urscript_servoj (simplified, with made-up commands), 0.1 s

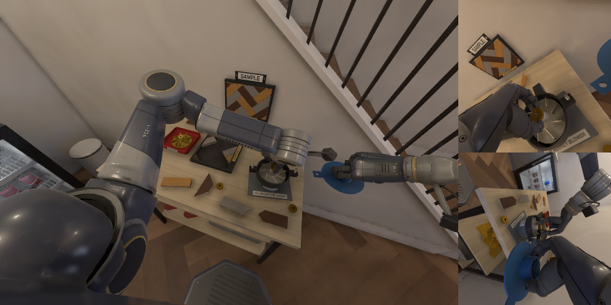R joints 70 76 -73 97 110 -71 -92, 497 -224 156, 56 13 -82, -22 98 0, 45, tips 15 15 124, 23 74 125, 7 75 125, -10 43 56, -22 42 51. L joints 9 103 -100 97 65 -86 103, 484 -12 117, 1 -1 -100, -98 -21 -1, 26, tips 14 -26 125, 24 -67 125, 7 -67 126, -10 -40 66, -21 -39 59. Torso joints 494. Base. Head 20 47. Camera 108 25 555, 64 24 -73, 34 -94 0
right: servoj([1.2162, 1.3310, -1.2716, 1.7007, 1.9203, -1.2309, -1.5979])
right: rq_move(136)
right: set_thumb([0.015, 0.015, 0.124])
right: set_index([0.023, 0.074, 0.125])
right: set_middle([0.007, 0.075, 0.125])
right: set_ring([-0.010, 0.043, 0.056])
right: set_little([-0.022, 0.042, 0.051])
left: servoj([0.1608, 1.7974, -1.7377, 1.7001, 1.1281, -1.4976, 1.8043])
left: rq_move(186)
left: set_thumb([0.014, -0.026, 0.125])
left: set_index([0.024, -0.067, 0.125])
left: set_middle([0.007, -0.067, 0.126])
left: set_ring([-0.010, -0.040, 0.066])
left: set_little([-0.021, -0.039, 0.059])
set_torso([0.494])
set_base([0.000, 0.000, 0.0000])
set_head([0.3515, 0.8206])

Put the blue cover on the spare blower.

right: servoj([1.2154, 1.3318, -1.2711, 1.7016, 1.9204, -1.2305, -1.5968])
right: rq_move(175)
right: set_thumb([0.017, 0.038, 0.120])
right: set_index([0.021, 0.063, 0.123])
right: set_middle([0.007, 0.064, 0.122])
right: set_little([-0.021, 0.041, 0.051])
left: servoj([0.0979, 1.7827, -1.7384, 1.6416, 1.1545, -1.6087, 1.9334])
left: rq_move(231)
left: set_thumb([0.015, -0.026, 0.125])
left: set_index([0.024, -0.062, 0.125])
left: set_middle([0.007, -0.061, 0.126])
left: set_ring([-0.010, -0.040, 0.065])
left: set_little([-0.021, -0.039, 0.060])
set_head([0.3497, 0.8208])
